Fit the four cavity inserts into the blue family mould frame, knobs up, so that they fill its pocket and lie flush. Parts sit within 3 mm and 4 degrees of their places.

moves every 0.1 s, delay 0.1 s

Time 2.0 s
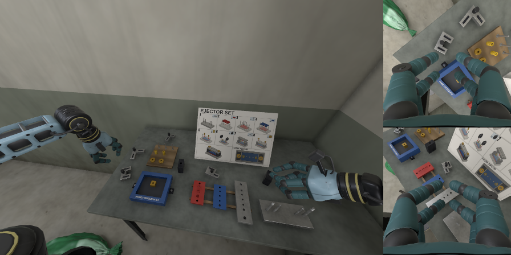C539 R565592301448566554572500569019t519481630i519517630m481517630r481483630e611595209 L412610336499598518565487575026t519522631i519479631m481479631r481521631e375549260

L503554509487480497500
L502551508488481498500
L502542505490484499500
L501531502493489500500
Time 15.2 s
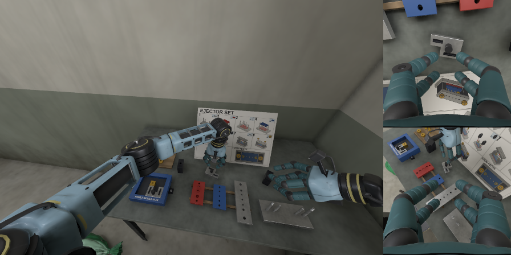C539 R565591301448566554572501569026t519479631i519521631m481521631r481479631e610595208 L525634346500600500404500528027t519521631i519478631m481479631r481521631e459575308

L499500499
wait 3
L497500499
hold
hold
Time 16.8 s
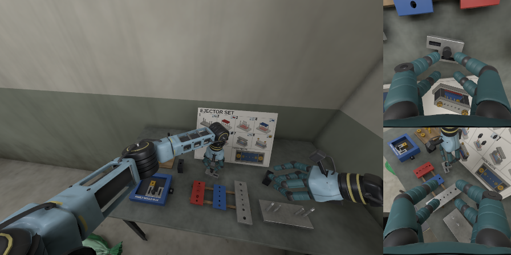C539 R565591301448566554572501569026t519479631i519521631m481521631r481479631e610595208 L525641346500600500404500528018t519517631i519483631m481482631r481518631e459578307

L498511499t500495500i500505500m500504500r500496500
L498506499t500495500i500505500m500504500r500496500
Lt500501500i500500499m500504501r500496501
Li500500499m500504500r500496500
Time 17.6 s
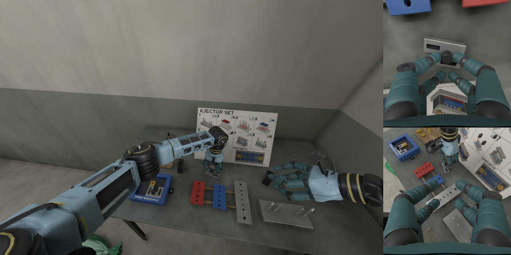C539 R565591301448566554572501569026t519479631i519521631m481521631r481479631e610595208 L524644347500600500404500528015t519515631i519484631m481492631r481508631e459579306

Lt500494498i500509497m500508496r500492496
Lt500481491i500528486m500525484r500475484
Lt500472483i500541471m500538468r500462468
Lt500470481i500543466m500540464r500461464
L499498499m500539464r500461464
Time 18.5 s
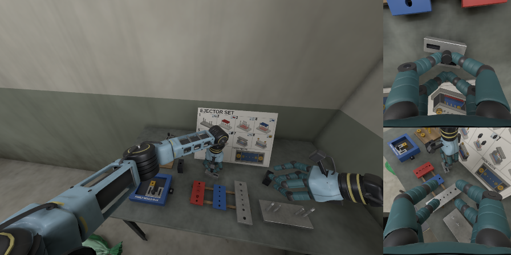C539 R565591301448566554572501569026t519479631i519521631m481521631r481479631e610595208 L524641346500600500404500528008t519512630i519487630m481495630r481505630e458578307

L492453492
L487446484
L480447476
L475453471
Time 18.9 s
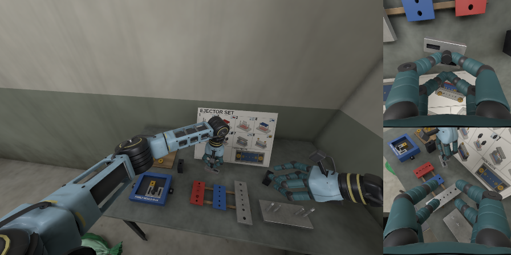C539 R565591301448566554572501569026t519479631i519521631m481521631r481479631e610595208 L521626342501600501404500528008t519512630i519487630m481495630r481505630e451574310

L476464473
L481475479
L488486486
hold
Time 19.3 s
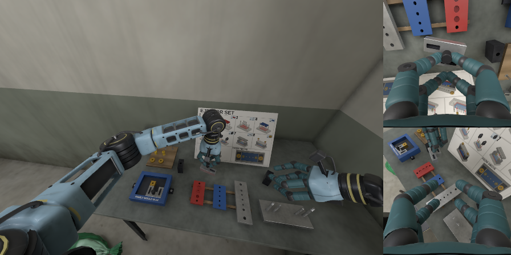C539 R565591301448566554572501569026t519479631i519521631m481521631r481479631e610595208 L516617336501600501404500528008t519512630i519487630m481495630r481505630e443573311

hold
hold
hold
B500500501
B504501507
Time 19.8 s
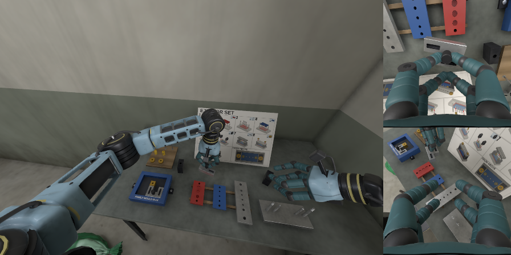C539 R565591301448566554572501569026t519479631i519521631m481521631r481479631e610595208 L515616335500600500404500528008t519512630i519487630m481495630r481505630e443573311

B510503518
Li500543465 B516506531
L498500503499500500500 B522509544
B528511555
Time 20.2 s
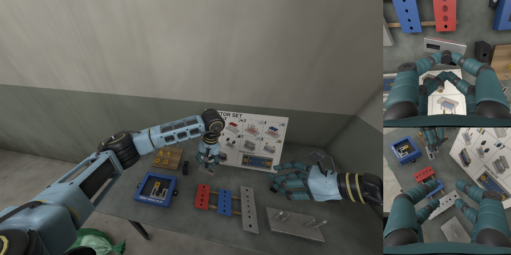C539 R565592302448566554572501569026t519479631i519521631m481521631r481479631e609595209 L515616336500600500404500528008t519512630i519487630m481495630r481505630e442573312

B533513563
B536515568
B537516572
B538516575
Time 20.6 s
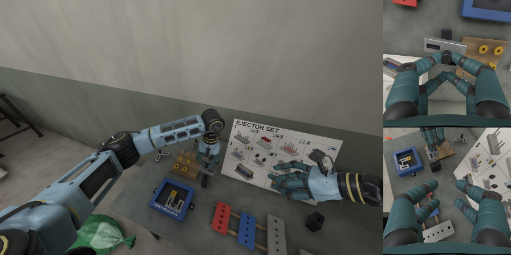C539 R565592301448566554572501569026t519479631i519521631m481521631r481479631e609595208 L515617335500600500404500528008t519512630i519487630m481495630r481505630e442573311

B537515574
B536515570
B533514564
B529511556
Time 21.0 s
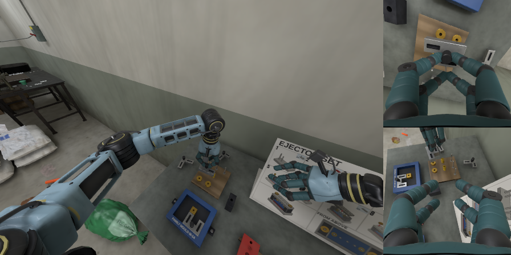C539 R565591301448566554572501569026t519479631i519521631m481521631r481479631e610595207 L515617334500600500404500528008t519512630i519487630m481495630r481505630e442573310

B523509547
B518507536
B512504523
B505502509
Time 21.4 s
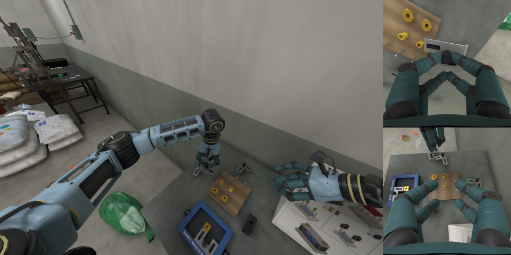C539 R565591300448566554572501569026t519479631i519521631m481521631r481479631e610595207 L515616334500600500404500529008t519512630i519487630m481495630r481505630e443573310

hold
hold
hold
hold
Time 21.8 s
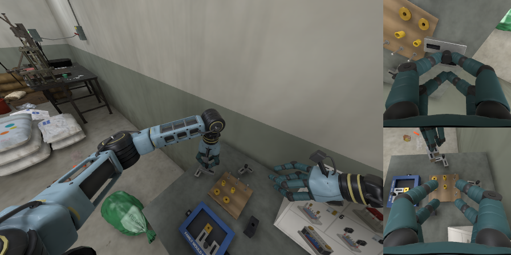C539 R565591301448566554572500569026t519479631i519521631m481521631r481479631e610595208 L515616335500600500404500529008t519512630i519487630m481495630r481505630e443573312

hold
hold
hold
hold
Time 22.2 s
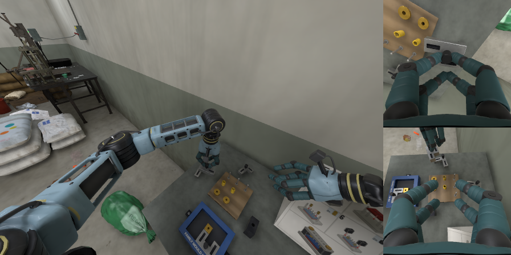C539 R565591301448566554572501569026t519479631i519521631m481521631r481479631e610595208 L515617335500600500404500528008t519512630i519487630m481495630r481505630e443573311

R499502502499500499500 L499498496500502500500
R500507508497500497500 L500499494500505500500t499472483i500543464
R502514518493500493500 L500500489500510500500
R504522527490500489500 L501500483500514500500
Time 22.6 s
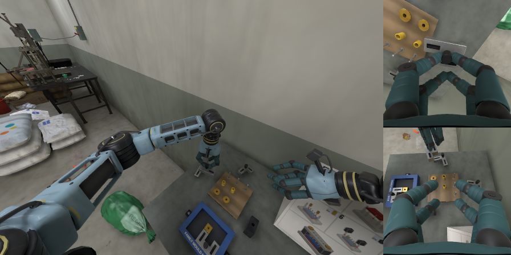C539 R565594303450569552572501569026t519479631i519521631m481521631r481479631e611594211 L515617333500600500406500533008t518512630i519487630m481495630r481505630e443573311

R506530536486500486500e502492554 L502501477499519500500
R507535543484500484500e493497564 L502501473499522500500
R506538547483500482500e484499570 L503501470499525500500
R506539549482500481500 L503501469499526499500
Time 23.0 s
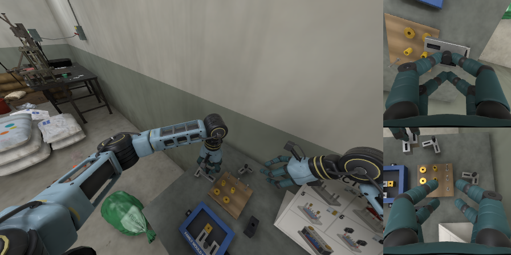C539 R568605316461584539572501569026t519479631i519521631m481521631r481479631e611592229 L516617326500600500416500554008t518512630i519487630m481495630r481505630e442574311

R506540549482500481500 L503501469499526499500
R506540548482500481500 L503501469500526499500
R506540548482500481500 L503501469500526500500
R505540547483500481500 L503501469500526500500
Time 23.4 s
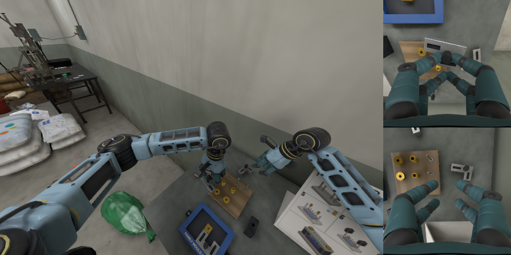C539 R571618332479596519572502569026t519479631i519521631m481521631r481479631e602589251 L518618316501600500435500576008t518512630i519487630m481495630r481505630e442575310

R504539541484500482500 L503501469499525500500
R503535532487499484500 L503501469499525500500
R502527520491500488500 L503501469499525500500
R502519510494500491500 L503501469500526500500
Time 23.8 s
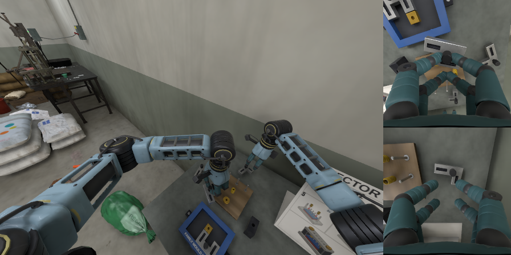C539 R573630343496600503572501569026t519479631i519521631m481521631r481479631e589583266 L519619306501600500459501591008t518512630i519487630m481495630r481505630e443575310

R501511504 L504501468500526500500
L504501468500526499500
L504502469499526500500
L503502470499526500500
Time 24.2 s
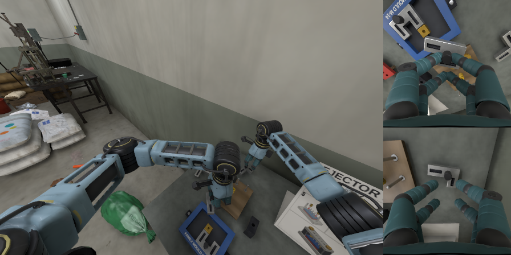C539 R574633345500600500572500569026t519479631i519521631m481521631r481479631e585582269 L521620296501600500487501599008t518512630i519487630m481495630r481505630e445576310

L504501470500526500500
L504501469500525499500
L503501469500525499500
L503501469500526500500
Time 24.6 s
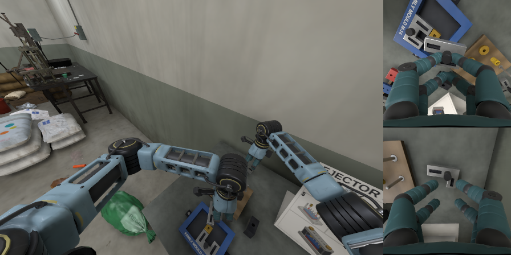C539 R574633345500600500572500569026t519479631i519521631m481521631r481479631e585582269 L522621287502600499516501599008t518512630i519487630m481495630r481505630e449576309

L503502471500526500500
L503504473500525500500
L502509477500523500500
L502515482500520500500
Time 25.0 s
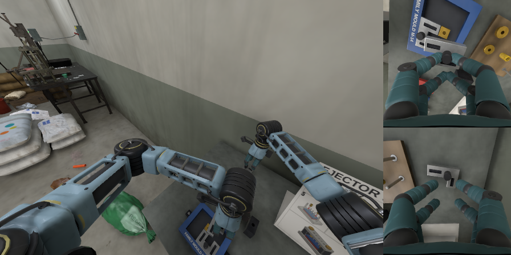C539 R574633345500600500572500569026t519479631i519521631m481521631r481479631e585582269 L523623278501600499543500590008t518512630i519487630m481495630r481505630e453577309

L501520488500515500500
L500522494500510499500
L499519497500506499500
L499513499t501472483i499543463
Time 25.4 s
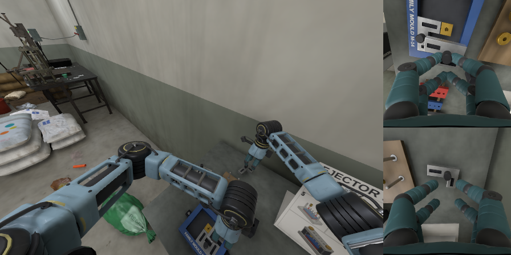C539 R574633345500600500572500569026t519479631i519521631m481521631r481479631e585582269 L524630275502600499555500583008t518512630i519487630m481495630r481505630e454579308

L499507499
hold
hold
hold
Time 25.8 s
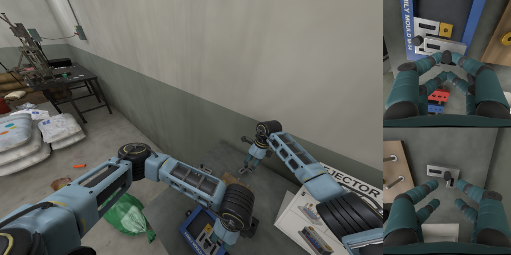C539 R574633345500600500572500569026t519479631i519521631m481521631r481479631e585582269 L524632275502600499556500583008t519512630i519487630m481495630r481505630e453580307

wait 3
R498498498
hold
R498499499
R498499499
hold
hold
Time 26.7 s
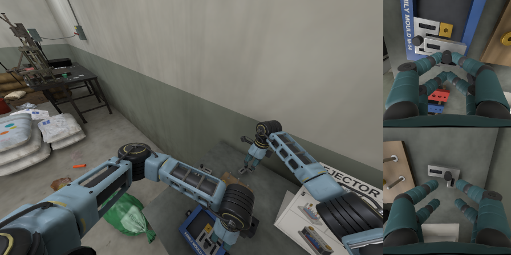C539 R574633345500600500572500569026t519479631i519521631m481521631r481479631e585582269 L524632275502600499556500583008t519512630i519487630m481495630r481505630e453580307

hold
L498499498500500501500
L498500498
L497502497500500502500
L497503497
L498504498
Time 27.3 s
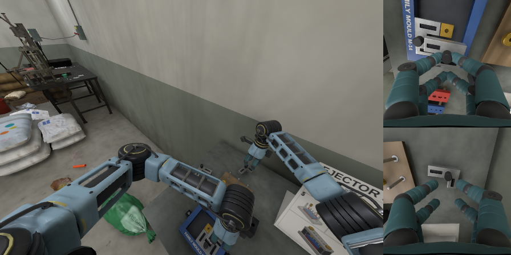C539 R573633345500600500572500569026t519479631i519521631m481521631r481479631e585582269 L523633275501600498556501583008t519512630i519487630m481495630r481505630e454580307

L499505499
L499505499
L499505499
L499505499
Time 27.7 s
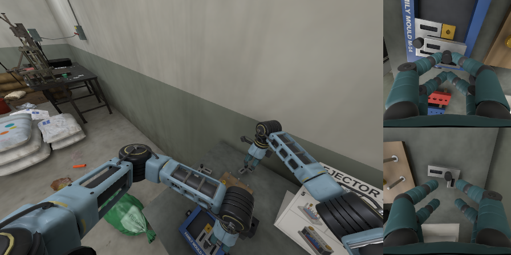C539 R573633345500600500572500569026t519479631i519521631m481521631r481479631e585582269 L523635275500600498556501583008t519512630i519487630m481495630r481505630e453581307

L499505499
L499505499
L499506499
L500506499
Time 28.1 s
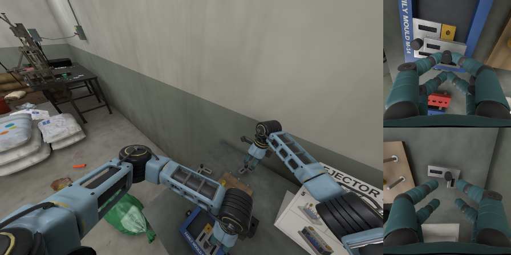C539 R573633345500600500572500569026t519479631i519521631m481521631r481479631e585582269 L523637275500600498556501583008t519512630i519487630m481495630r481505630e453582307

L500506499
L500505499
L500505500
L500504500
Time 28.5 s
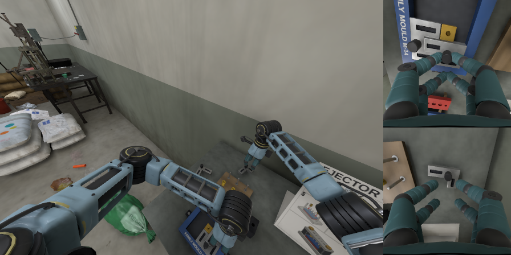C539 R573633345500600500572500569026t519479631i519521631m481521631r481479631e585582269 L523640274500600498556501583008t519512630i519487630m481495630r481505630e453583306

L500503500
L499501499
hold
hold
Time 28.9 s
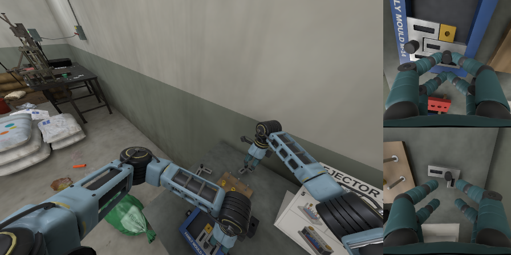C539 R573633345500600500572500569026t519479631i519521631m481521631r481479631e585582269 L523641275500600498556501583008t519512630i519487630m481495630r481505630e453583306

R500503499 L499501499t500485493i499526485m500523485r500477485
R501507499 Lt500499500i500499500m500500501r500500501
R501513499 Lt500502500i500498500m500498500r500502500
R501518499t500505500i500495500m500495500r500504500 Lt500504500i500496500m500496500r500504500
R501521499 Lt500509500i500492500m500487500r500512500
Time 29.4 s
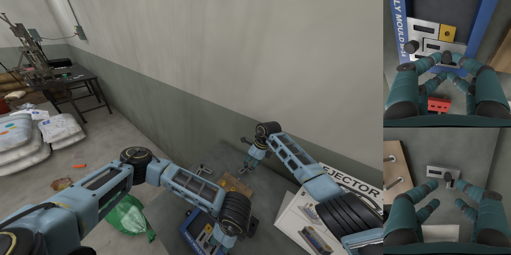C539 R574636345500600500572500569026t519479631i519521631m481521631r481479631e585583269 L523641275500600499556501583013t519514630i519485630m481493631r481507631e454583306

R500521499t500505500r500505500 L499499499t500510500i500491500m500487500r500513500
R499516499t500505500i500495500m500495500r500505500 L499496499t500505501i500496501
R499511499t500505500i500496500m500496500r500504500 L499492500500499500500t500500501m500494500r500506500
Rt500499500i500495500m500495500r500505500 L499486506500497500500
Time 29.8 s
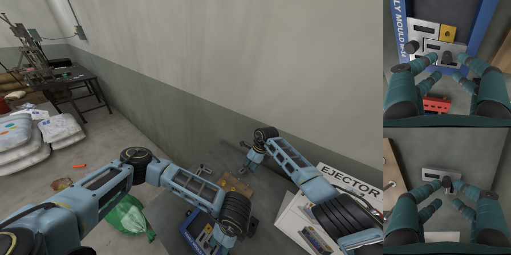C539 R574642345500600500572500569014t519485631i519515631m481515631r481485631e583584269 L523640275500600498556501583029t519523631i519477631m481481631r481519631e454583306

Rt500499500i500501500m500495500r500504500 L498481514500495500500i500501500
R500501499i500501500m500495500r500505500 L497480528500493500500
Rm500495500r500505500 L495483540501490500500
Rm500495500r500505500 L494487553501488500500
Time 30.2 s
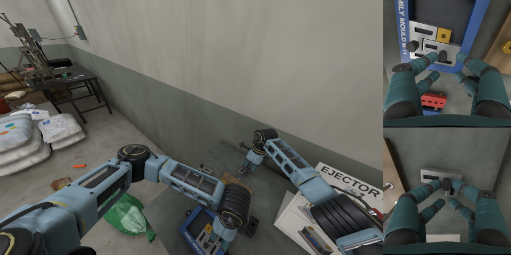C539 R574644345500600500572500569015t519484631i519515631m481510631r481490631e583584269 L523635280500600498551501586027t519521631i519478631m481479631r481521631e450580308

Rm500495500r500505500 L492491561501487500500
Rt500506498i500491497m500493497r500507497 L492494565501486500500
Rt500519492i500473486m500476485r500525485 L492495567501486500500
Rt500529483i500460471m500463468r500537469 L492496567501486500500
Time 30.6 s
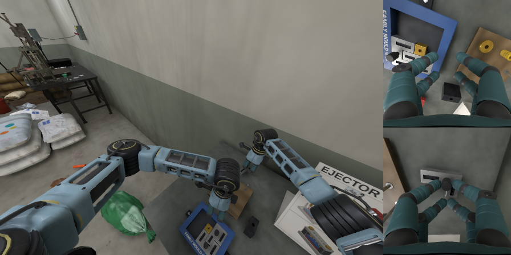C539 R574644345500600500572500569012t519485631i519513631m481506631r481494631e583584269 L521632300500600499538501592027t519521631i519478631m481479631r481521631e444576310

Rt500531480i500457466m500460463r500540463 L492496568501486500500
Ri500457465 L492496567501485500500
R499498498 L492495568502485500500
R499495498 L492497566502486500500
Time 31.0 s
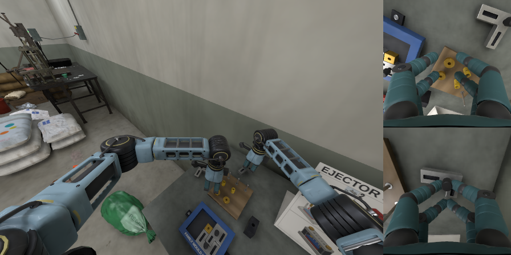C539 R574644345500600500572500569008t519488630i519512630m481504630r481495630e583584269 L519631322500600499523501597027t519521631i519478631m481479631r481521631e443573311

R499491498500502500500 L492498564502486500500
R499482499500505501500 L493501555501487500500
R499474499500510501500e500495502 L494505544501489500500
R499467499500515500500 L496508529502492500500
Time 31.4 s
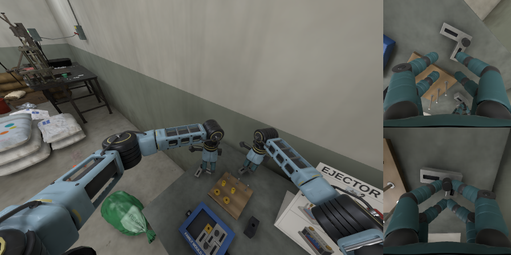C539 R574641345500600500574500567008t519488630i519512630m481504630r481495630e584584268 L516631342500600499508501600027t519521631i519478631m481479631r481521631e447571311

R500461498500520500500 L497508517502495500500
R500458498500523500500 L498506507
R500457498500525500500
R499458499500525500500
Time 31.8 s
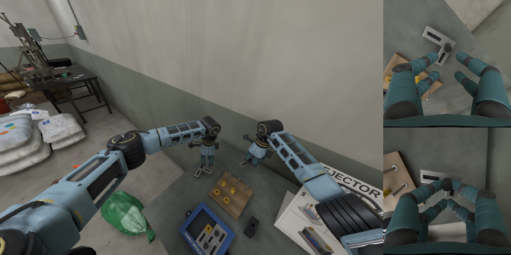C539 R574629345500600500587500549008t519488630i519512630m481504630r481495630e586581269 L515633348500600500502500600027t519521631i519478631m481479631r481521631e449572310

R499459499500526500500
R497462497500525500500
R494466494500525500500e503488503
R488474489500525500500e507491499
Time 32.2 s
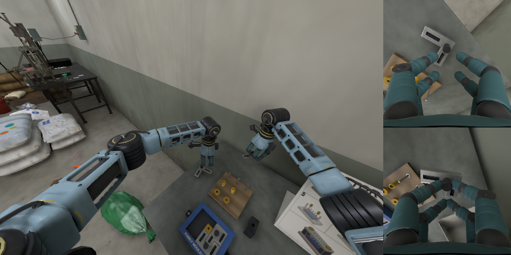C539 R574617345500600500598500522008t519488630i519512630m481504630r481495630e587577270 L515634349500600500502500600027t519521631i519478631m481479631r481521631e449572310

R482482484500526500500e511493496
R476491479500526501500e513496494
R473497476500526501500e514498492
R470501474500525501500e513498492
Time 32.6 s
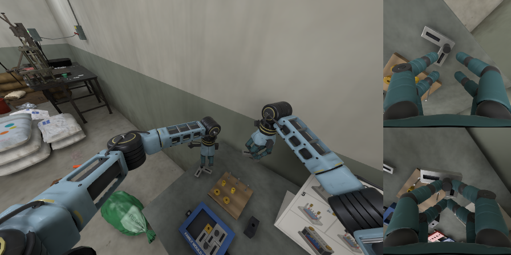C539 R568611340500600501600500493008t519488630i519512630m481504630r481495630e591576268 L515634349500600500502500600027t519521631i519478631m481479631r481521631e449572310

R469503473499525501500e512496493
R468503472499525501500e511494494
R468503472499526501500e510491496
R468503472499526501500
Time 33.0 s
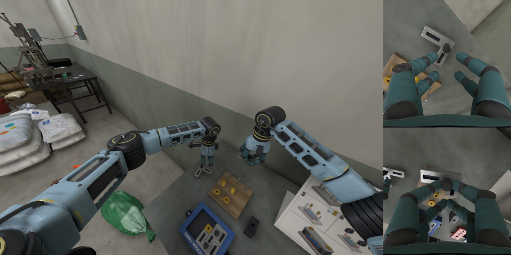C539 R559612332500600501594501466008t519488630i519512630m481504630r481495630e595574266 L515634349500600500502500600027t519521631i519478631m481479631r481521631e449572310

R468503472499526501500e504497498
R468503473500525501500e502499499
R469503473500525501500e500500500
R469503473499525501500e498501501
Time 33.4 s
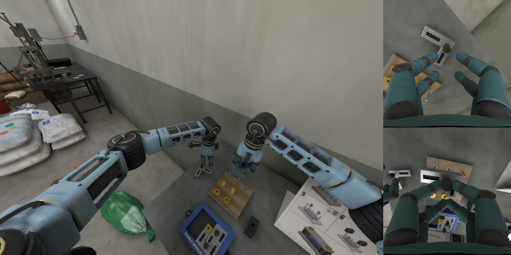C539 R549614324500600502580501440008t519488630i519512630m481504630r481495630e597574265 L515634349500600500502500600027t519521631i519478631m481479631r481521631e449572310

R469502473499526501500e498499502
R468502473499526501500e496500503
R468502473500526501500
R469503473500525501500
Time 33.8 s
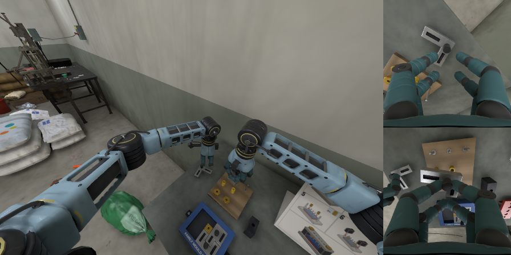C539 R539615315499600502560502420008t519488630i519512630m481504630r481495630e596574266 L515634349500600500502500600027t519521631i519478631m481479631r481521631e449572310

R469503473500525501500e492503505
R469502473499525501500t500529482i500457464e491499507
R469502473499526501500e489500508
R469502473499526500500e488504507
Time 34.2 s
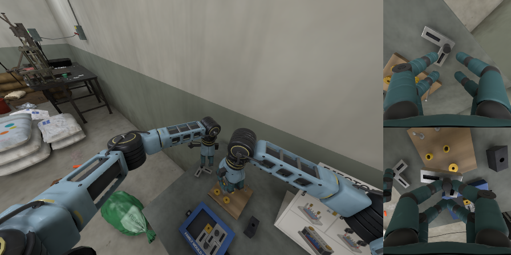C539 R529616307499600502535502406008t519488630i519512630m481504630r481495630e593575267 L516634349500600500502500600027t519521631i519478631m481479631r481521631e449572311

R469502473500526500500e487502508
R469502473500525501500e485497510
R469502473500525501500e484498510
R469502473499525501500
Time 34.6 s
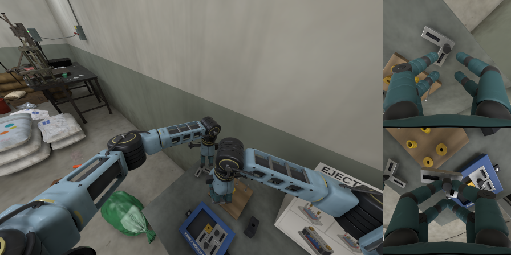C539 R519618299499600503507503400008t519488630i519512630m481504630r481495630e588575270 L516634349500600500502500600027t519521631i519478631m481479631r481521631e449572311

R470503473499526501500
R469503473499526501500e480500510
R470503473500526501500e480498510
R471504475500526501500e479500509
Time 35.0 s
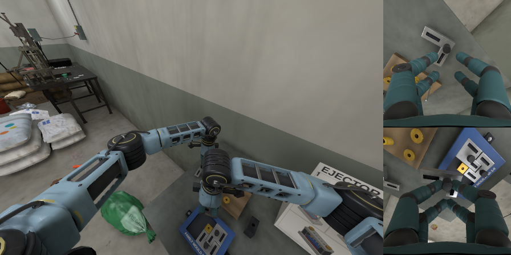C539 R509619291498600502478502402008t519488630i519512630m481504630r481495630e582576273 L516634349500600500502500600027t519521631i519478631m481479631r481521631e449572311

R474507476499525501500
R479514481499523501500
R485520486499520501500
R491524491500515500500
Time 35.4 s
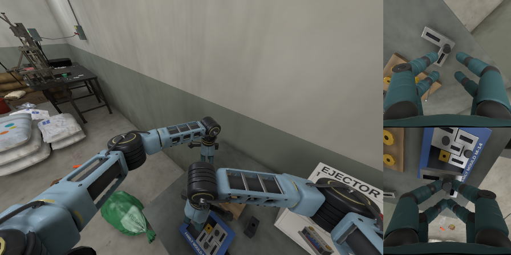C539 R501623284498600503452501412008t519488630i519512630m481504630r481495630e576579275 L516634349500600500502500600027t519521631i519478631m481479631r481521631e449572311

R496525495500510500500
R499521497
R500515498
R500508499
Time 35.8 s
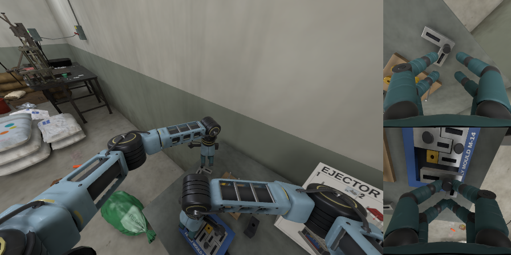C539 R499631282498600503443501418008t519488630i519512630m481504630r481495630e575583273 L516634349500600500502500600027t519521631i519478631m481479631r481521631e449572311

R500503499
hold
hold
hold
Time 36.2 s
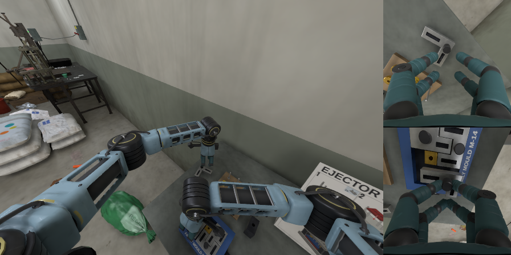C539 R499632282498600503443501418008t519488630i519512630m481504630r481495630e575583273 L516634349500600500502500600027t519521631i519478631m481479631r481521631e449572311

hold
hold
R501499499 L502499498
hold
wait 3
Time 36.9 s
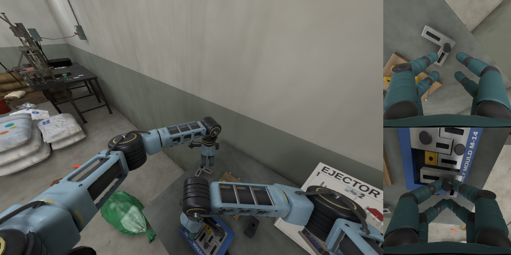C539 R499632282498600503443501418008t519488630i519512630m481504630r481495630e576583273 L516634349500600500502500600027t519521631i519478631m481479631r481521631e450572311

hold
R501499499499500500500
R501500500498500501500
R501501500497499501500
R501503500497499501500
R501504500
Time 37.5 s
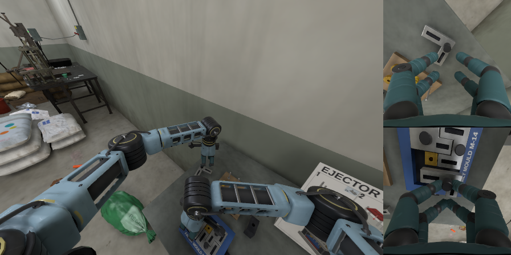C539 R500633283497600500443499418008t519488630i519512630m481504630r481495630e576583272 L516634349500600500502500600027t519521631i519478631m481479631r481521631e450572311

R501505499
R500506499
R500506499
R500506499
